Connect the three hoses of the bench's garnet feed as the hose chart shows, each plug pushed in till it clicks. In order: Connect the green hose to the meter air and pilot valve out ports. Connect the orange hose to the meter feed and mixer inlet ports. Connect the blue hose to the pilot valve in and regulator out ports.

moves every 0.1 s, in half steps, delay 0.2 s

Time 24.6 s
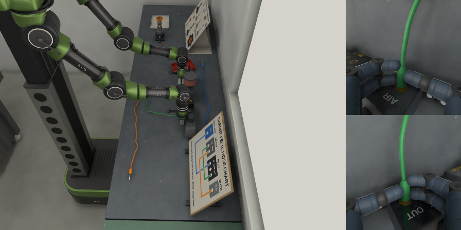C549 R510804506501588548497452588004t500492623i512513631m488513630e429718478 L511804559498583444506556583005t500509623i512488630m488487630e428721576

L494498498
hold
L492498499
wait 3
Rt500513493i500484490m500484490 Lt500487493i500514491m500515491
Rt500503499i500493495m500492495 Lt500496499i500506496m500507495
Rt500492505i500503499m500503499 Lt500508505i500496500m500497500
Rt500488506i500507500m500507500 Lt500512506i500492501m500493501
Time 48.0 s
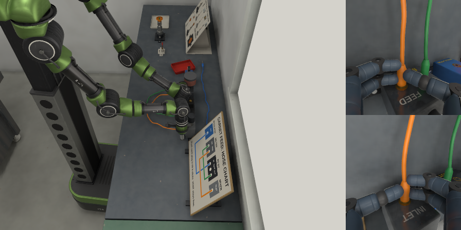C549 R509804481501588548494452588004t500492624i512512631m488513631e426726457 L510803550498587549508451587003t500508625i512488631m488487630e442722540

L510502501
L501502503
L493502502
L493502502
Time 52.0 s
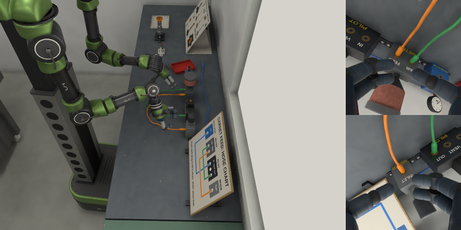C549 R497783478556581515531463588025t500479630i512520631m488521631e392734453 L498783552555583496467526591024t500521629i512480630m488480630e390734563

R487478448520540505500 L497482533480462501500
R487480448518540502500 L496480535481462500500
R487478448518540502500 L494480534481462500500
R485480448518540502500 L494480534481462500500
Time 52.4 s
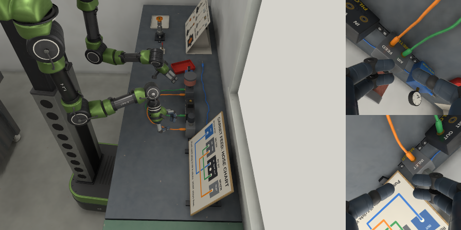C549 R495779468557581509554454571025t500479630i512520631m488521631e390734451 L498779558556583499445538574024t500521629i512480630m488480630e391734561

R484478450518540502500 L494480534481462500500
R484480450519540500500 L496480535482462498500
R487480448518538496500 L494482534480462495500
R487480448519538494500 L494482534482462491500
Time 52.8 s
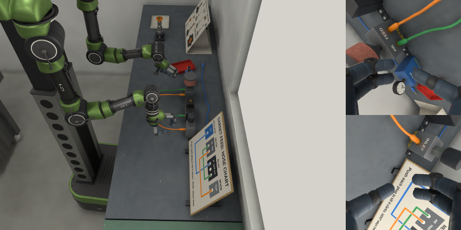C549 R493775459558581504570448549025t500479630i512520631m488521631e389734451 L497776565557582503430547554024t500521629i512480630m488480630e392734560

R487478448520538492500 L494482534480462491500
R486478450520540492500 L494482534481462489500
R485480452518538492500 L495482532481464489500
R486482455515534493500 L496482530483466489500
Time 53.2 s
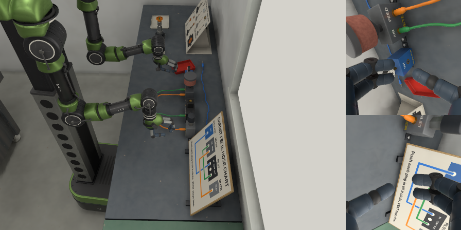C549 R491772450561579500576441527025t500479630i512520631m488521631e386734450 L496773570559580506423555533024t500521629i512480630m488480630e392734560

R489486464513526494500 L496486524487474493500
R492490476510518497500 L496490518491482497500
R496494488505510498500
hold
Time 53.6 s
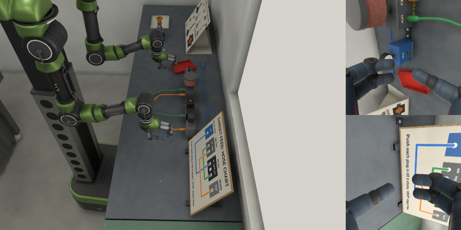C549 R489769442564577495577436504025t500479630i512520631m488521631e384734450 L496770576563577511422562510024t500521629i512480630m488480630e391734559

hold
hold
L498498499 B501503500
B505511500
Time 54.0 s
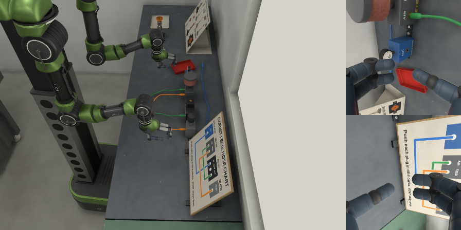C549 R489768440564576494576436499025t500479630i512520631m488521631e383734450 L496769577562577511422562505024t500521629i512480630m488480630e391734559

B511523500
B516535500
L506506513498500499500 B519545500
B522551500
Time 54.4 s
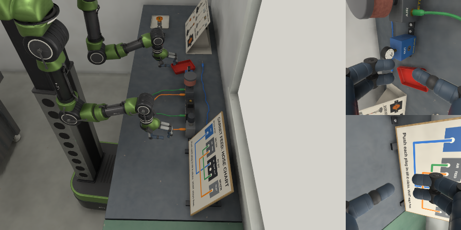C549 R491768443565576494576435499025t500479630i512520631m488521631e386734455 L497768580563577512422563506024t500521629i512480630m488480630e394734563

B525555500
B525556500
B524555499
B522550499
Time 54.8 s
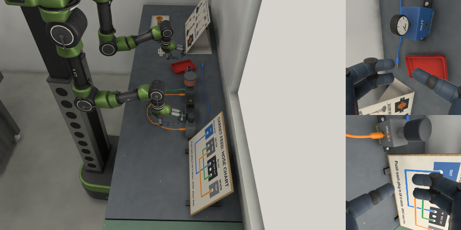C549 R504768466564576494576436499025t500479630i512520631m488521631e398734475 L511769603563577511422563505024t500521629i512480630m488480630e406734583

B519543500
B515533500
B510522500
B505510500
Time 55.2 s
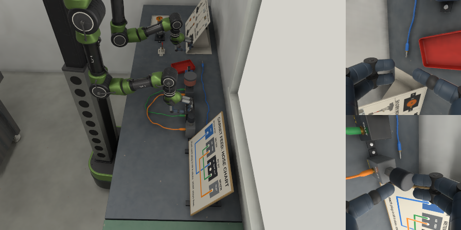C549 R518768488564576494577436499025t500479630i512520631m488521631e412734499 L524770625563577511422563505024t500521629i512480630m488480630e420734607

hold
hold
hold
hold
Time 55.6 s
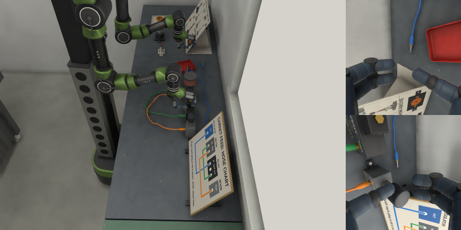C549 R520768492564576494577436499025t500479630i512520631m488521631e413734502 L527769629563577511422563506024t500521629i512480630m488480630e421734610

hold
hold
hold
hold
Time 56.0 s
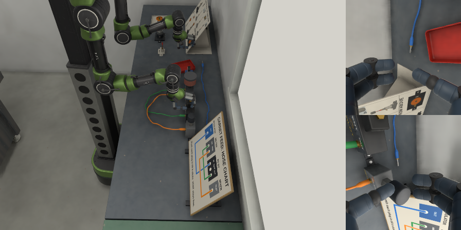C549 R520768491564576494576436499025t500479630i512520631m488521631e414734501 L526769628563577511422563506024t500521629i512480630m488480630e421734610

hold
R505508498499500502500t500498500i500502500m500501500 L504506499501500503500t500502500i500498500m500498500
R515520501499502504500 L515520501502498505500
R529538502495504507500i500501500 L530540504504498512500
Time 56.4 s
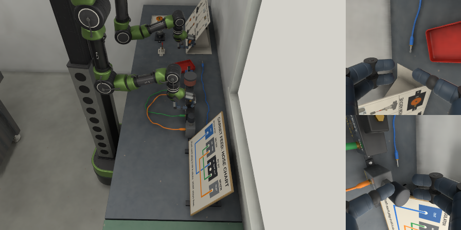C549 R520768491564576494576436499025t500479630i512520631m488521631e414734502 L526769628563577511422563506024t500521629i512480630m488480630e421734610

R540556502494504511500 L540558506506496519500
R549568499493506514500 L550570507506496524500
R554576498493506514500 L556576505508496526500
R554576498493506514500 L556576505506496530500
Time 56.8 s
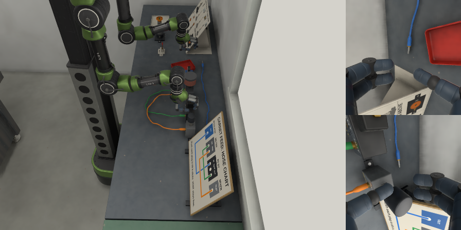C549 R524775491561579491579439499028t500477630i512522631m488522631e419734501 L531776629557581514418557506028t500523629i512478630m488478631e429734611

R551572499493506514500 L553574506506496532500
R544564501493506514500 L547566506504496536500
R538556501493506513500 L543558505502496537500
R530546500495504509500 L535546504500496536500
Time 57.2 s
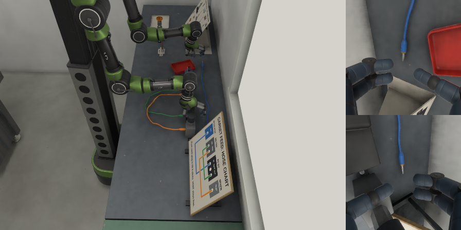C549 R536791491552584484585447498028t500477630i512522631m488522631e437732501 L542792630539590519408539506028t500523629i512478630m488478631e453732613

R523534500496502505500 L526534503499496533500
R515522499497502503500 L516522502499498525500
R509514499 L508512501500498517500
R503506499499500502500
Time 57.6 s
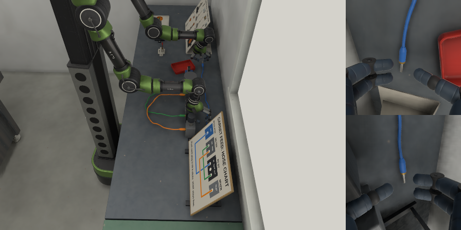C549 R541799491547586480588452498028t500477630i512522631m488522631e445730502 L548801631517597519402517503028t500523629i512478630m488478631e473724614

hold
hold
L498498499
hold
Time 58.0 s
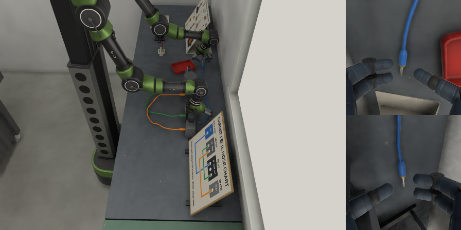C549 R542800491546587479588453498028t500477630i512522631m488522631e447730502 L549802631512597520401512503028t500523629i512478630m488478631e476722614

R500500500 L500500500499500502500
R504504501505498504500 L498504499496500501500
R508510501509496510500 L501508498491502501500
R516520502515494518500 L501516496483502500500
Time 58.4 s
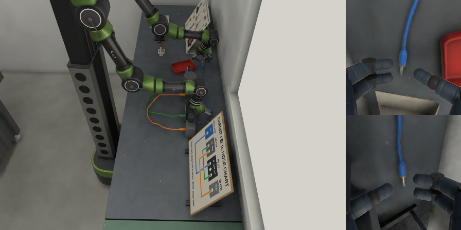C549 R542801491545587479588453498028t500477630i512522631m488522631e447730502 L549802631512597520401512503028t500523629i512478630m488478631e477722614

R522528504521492525500 L505524498477502500500
R524534504521492525500 L504532499479502499500
R520536503517494519500 L503536499483502500500
R512538502511496510500 L501536498490502499500
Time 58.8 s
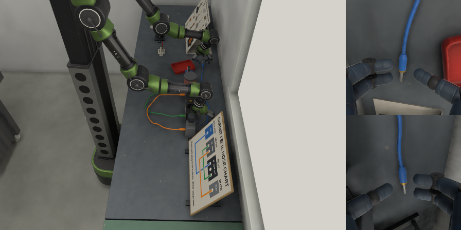C549 R545804492537592488593462498028t500477630i512522631m488522631e456726500 L550805631512599511401511502028t500523629i512478630m488478631e479721616

R504536499505498504500 L498532499
R498528499 L498524499
R496522499 L498520499
R498520499t500495504 L501518498500500500500t500502503
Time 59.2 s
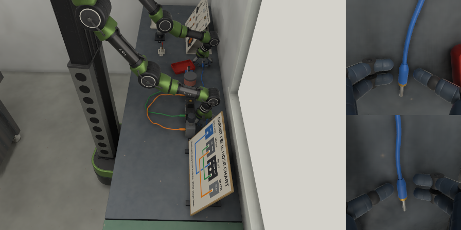C549 R548811492529596496596471498026t500479628i512522631m488522631e468719498 L551812630512599503401512503027t500522628i512478630m488478631e483718618

Rt500493505 Lt500504504
Rt500491506 L503514499t500505505
Rt500490507 Lt500506506
Rt500488508 Lt500506507
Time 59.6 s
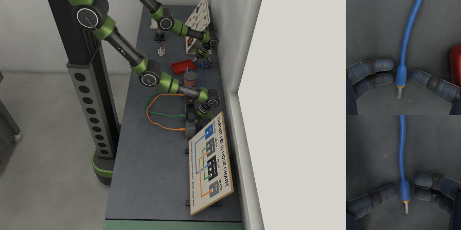C549 R547812492529596497596471498022t500483625i512522631m488522631e471717498 L550812631512599502401512502025t500520626i512478630m488478631e486716619

Rt500496507i500495500m500496500 Lt500502505i500504500m500504500
R503516499499500502500t500499505m500495500 Lt500499503i500505500m500505500
R503516499499500504500t500500504i500495500m500495500 Lt500498503i500505500m500505500
R506516500499500508500t500500504i500495500m500495500 Li500505500m500505500
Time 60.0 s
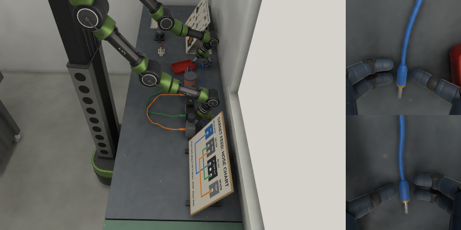C549 R547812492529596497596471498021t500483625i512521631m488521631e471717498 L550812631511599502401511503024t500520627i512478630m488479631e486716619

R504514499500500511500t500499505i500495500m500495500 Lt500499503i500505500m500505500
R502512501500500511500t500494505i500495500m500499500 Lt500499503i500505500m500505500
R498512499499500508500t500494505i500499500 Lt500499504i500505500m500505500
R497512501t500503500i500494496m500493496 Lt500505504i500505500m500500499
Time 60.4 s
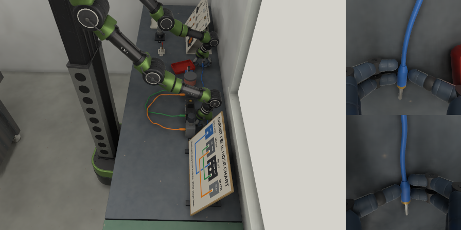C549 R548813492524597497597476498009t500489624i512515631m488516631e476713498 L550813630511599502401511503013t500515626i512485630m488485631e486716619

Rt500511494i500488492m500486492 L498514499t500501502i500502499m500503499
Rt500516490i500483490m500482489 Lt500492496i500508495m500510494
R496510501 Lt500484490i500514491m500516490
Rm500483491 Lt500483489i500516491m500517490
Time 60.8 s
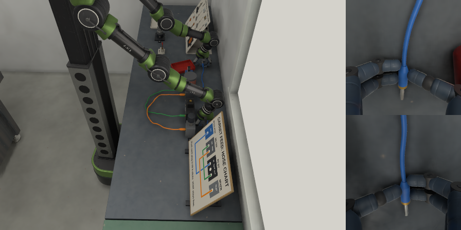C549 R548813492521598497598479498006t500490624i512513629m488514630e481709498 L551813630512599502401512503009t500514626i512488630m488487631e486716619

R494506500 L494506498
R494498500 L494498498
R493490502 L494490498
R491476501 L492476499
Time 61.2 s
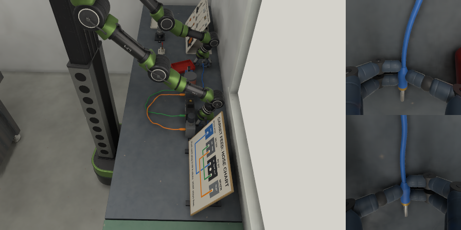C549 R548814492521598497598479498005t500491623i512512628m488514629e481709498 L551813630512599502401512502005t500511624i512489628m488488629e486716618

R491462501499500497500 L494462500501500496500
R489452500500500494500 L492454499501500490500i500516490m500518490
R489448502500500489500 L491448497504500484500
R489442502499500485500 L491442497504500476500
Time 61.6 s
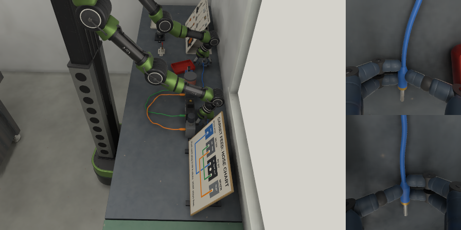C549 R548810492521598497598479498005t500491623i512512629m488513630e474715498 L551810630512599502401512502005t500511624i512489630m488488630e481719618

R489436502499500480500 L491436495504500470500
R489424502498500476500 L491426495505500463500
R486414503500500470500 L489414494505500462500
R483402505500500466500 L489402496505500462500
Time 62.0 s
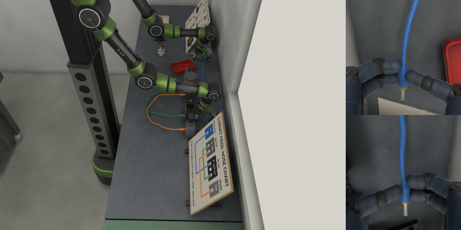C549 R546798493531595496595469498005t500491623i512512629m488513630e459725499 L550798630528596505404528503005t500511624i512489630m488488631e463728615

R482396504499500461500 L489396496505500462500
R482390504499500461500 L489390494505500462500
R483386505499498461500 L491386495505500462500
R483384505499498461500 L491384495505500463500
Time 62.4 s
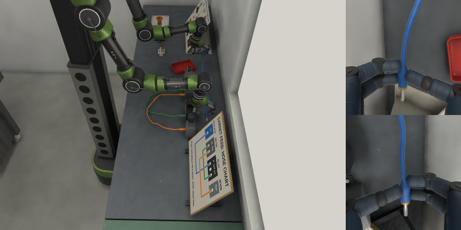C549 R544783494548588496588452498005t500491623i512512629m488513630e447730500 L549783629548588508412548504005t500511624i512489630m488488631e452732614

R483386507500500464500 L491386495504500465500
R485390507500500466500 L491390495503500467500
R485396505501500468500 L491398495504502472500
R489418502501498475500 L493420495502502477500
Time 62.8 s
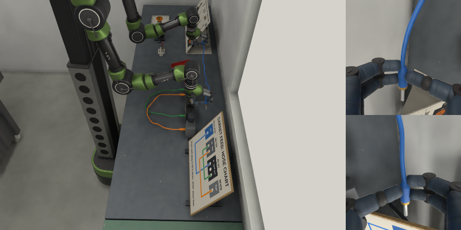C549 R542762495567574496574433499005t500491623i512512629m488513630e435733500 L548762628566574511425566506005t500511624i512489630m488488631e441734612

R491444501500500483500 L495444496502500484500
R496470501 L498470499
L498488499
hold
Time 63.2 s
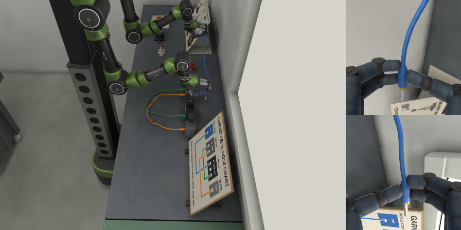C549 R540746495578563497563422499005t500491623i512512630m488513630e429734501 L547746627577563511436576508005t500511624i512489630m488488631e437734612

hold
hold
hold
hold
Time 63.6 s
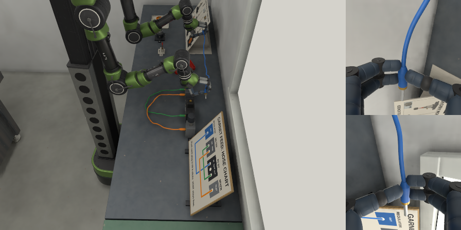C549 R540744495579562496562421499005t500491623i512512630m488513630e429734501 L547745627578562512437577508005t500511623i512489630m488488631e437734612

hold
hold
L497498501
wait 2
R496498501 L496498499
hold
B496500504
B483499513
